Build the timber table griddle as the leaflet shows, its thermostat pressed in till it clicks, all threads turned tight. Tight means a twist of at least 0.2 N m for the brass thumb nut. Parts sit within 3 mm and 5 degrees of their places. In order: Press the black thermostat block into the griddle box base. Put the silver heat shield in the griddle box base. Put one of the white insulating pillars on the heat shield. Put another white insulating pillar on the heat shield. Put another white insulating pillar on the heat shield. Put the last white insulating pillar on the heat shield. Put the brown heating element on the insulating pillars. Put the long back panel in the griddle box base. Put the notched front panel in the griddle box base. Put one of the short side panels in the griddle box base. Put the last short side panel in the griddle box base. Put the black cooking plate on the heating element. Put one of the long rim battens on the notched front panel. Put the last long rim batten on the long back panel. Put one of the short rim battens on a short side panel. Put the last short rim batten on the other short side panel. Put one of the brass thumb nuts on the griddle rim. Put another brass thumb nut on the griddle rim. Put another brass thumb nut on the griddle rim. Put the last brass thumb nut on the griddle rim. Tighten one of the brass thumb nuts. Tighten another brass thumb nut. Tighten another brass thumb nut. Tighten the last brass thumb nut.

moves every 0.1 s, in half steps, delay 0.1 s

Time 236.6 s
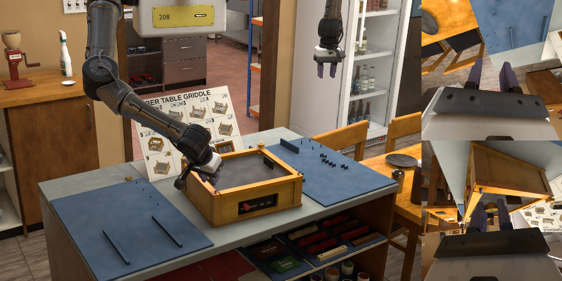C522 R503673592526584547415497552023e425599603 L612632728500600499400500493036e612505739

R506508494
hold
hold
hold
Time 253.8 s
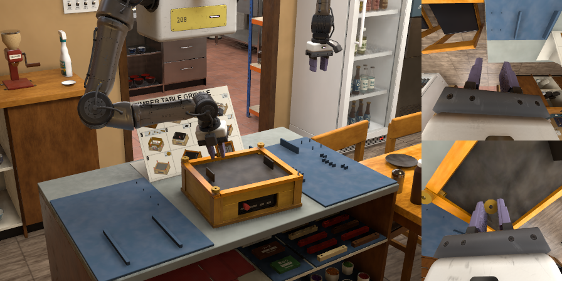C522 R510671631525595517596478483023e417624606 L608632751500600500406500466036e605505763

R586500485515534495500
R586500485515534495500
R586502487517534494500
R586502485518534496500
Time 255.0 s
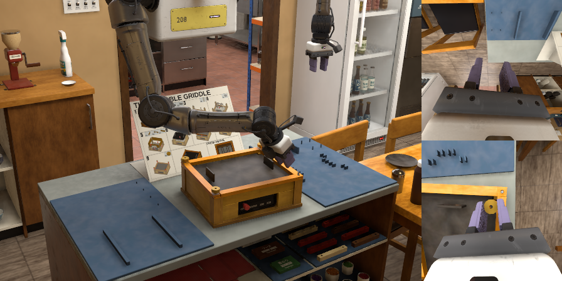C522 R564673622547584528558496418023e460629621 L608632751500600500406500466036e605505763

R534514493508512499500
R513510496
R504504499500502500500
hold
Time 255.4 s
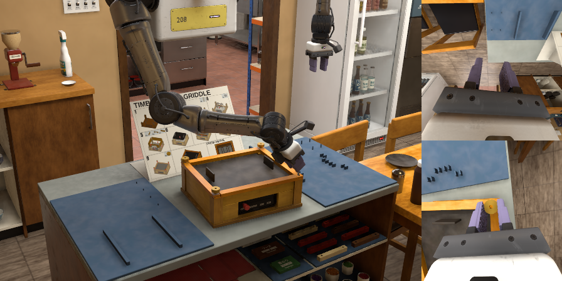C522 R570676621549582529551500414023e468628623 L608632751500600500406500466036e605505763

hold
hold
R501506497501500502500
R501512497
R502514499
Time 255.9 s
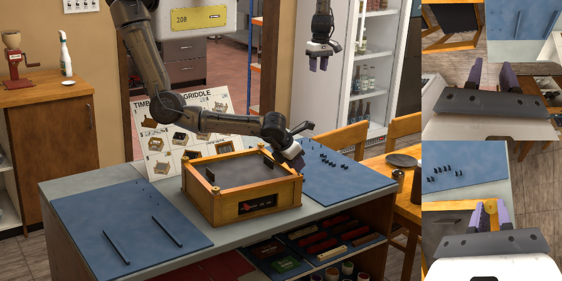C522 R571676620548583529551500414023e469627623 L608632751500600500406500466036e605505763

R500516500
R500516500
R500516500
R500514500
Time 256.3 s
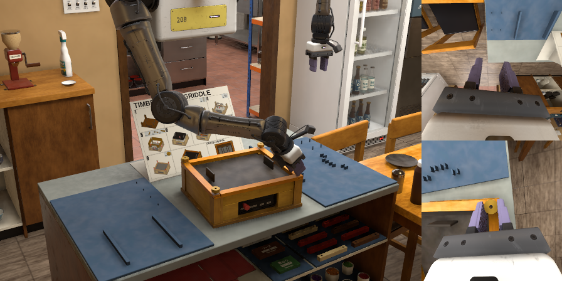C522 R571679620548583529551501414023e470627624 L608632751500600500406500466036e605505763

R500514500
hold
hold
R500506500498500501500
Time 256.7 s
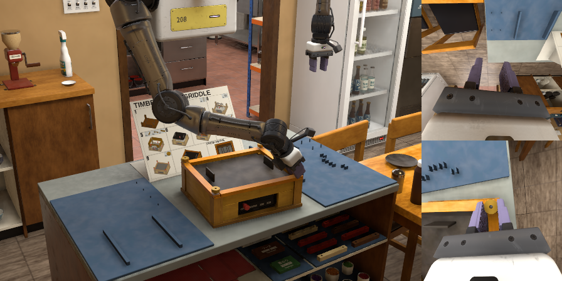C522 R571681620548583530551501414024e471627624 L608632751500600500406500466036e605505763

hold
hold
R500500500500500500500
hold
hold
hold
R500500500500500500513
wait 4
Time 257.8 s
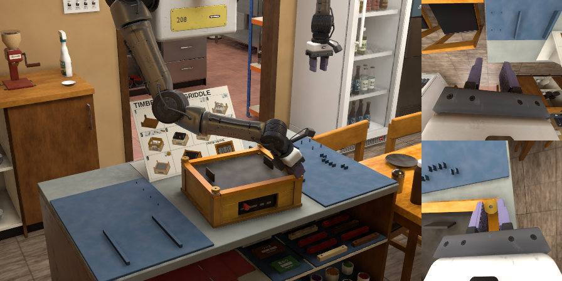C522 R571681620548583529551501414025e471627624 L608632751500600500406500466036e605505763

hold
L500500500500500500503
R500490500498500501500 L497506490
R500480500 L492512475
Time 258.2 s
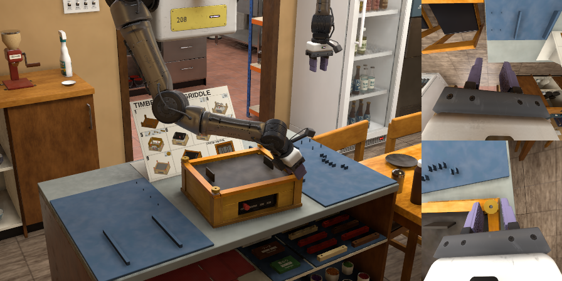C522 R571681620548583529551501414036e471627624 L608632751500600500406500466036e605505763

R497470497 L483524453
R492466494499500503500 L475536435
R472462486494496506500 L468544420
R448460477490492509500 L465546412
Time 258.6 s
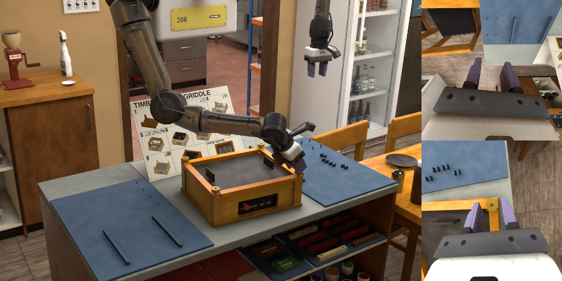C522 R570676620547583529551500414036e469627623 L605637742500600500406500466039e607512765

R423466464485490513500 L459546410
R404476455482488516500e430500453 L453546412
R394488452481486521500e427494448 L448544416
R394496450480484521500e428492452 L445544419
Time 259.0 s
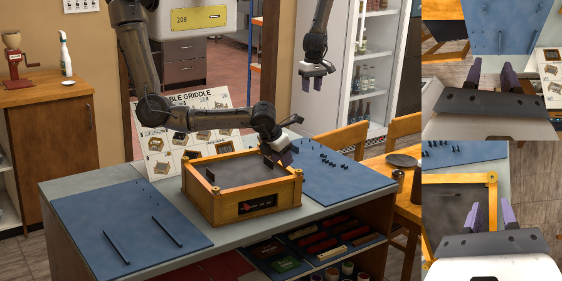C522 R555668613538590522557496418036e457628616 L597646724500600500406500466039e614531765

R394500450481484521500e430490458 L441542422
R392504451482484523500e428486460 L436540424
R391506449483484524500e431482461 L430538426
R392506451483484524500e431480463 L425538432
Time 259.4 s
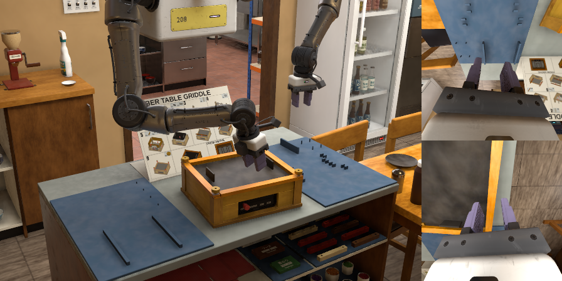C522 R533668603522597512566495425036e442626607 L584655707500600500406500466039e618555758

R397508453484484522500e433478467 L422536435
R404512455486484521500 L421534437501500502500
R426516465491488518500 L421532437
R455518479495494510500 L421532437
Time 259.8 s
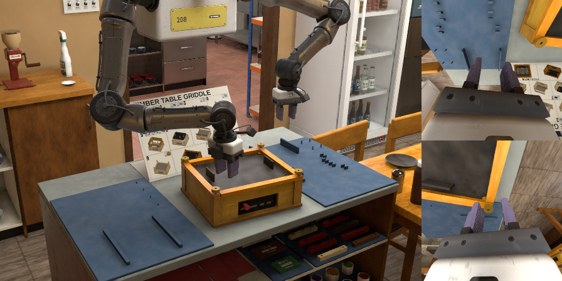C522 R511670593505600502575498434036e428622600 L568663693500600500406500466039e617579746

R479514492497498505500 L422532441
L428530446e463584430
L444524457
L463514470
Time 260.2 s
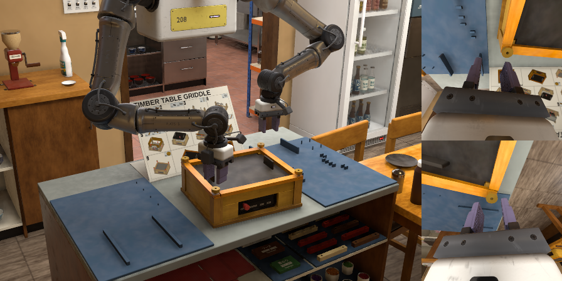C522 R505672590500600499577500436036e424621599 L550670679499600500406499466039e608603730

L481508487
L492502496
hold
L500500500
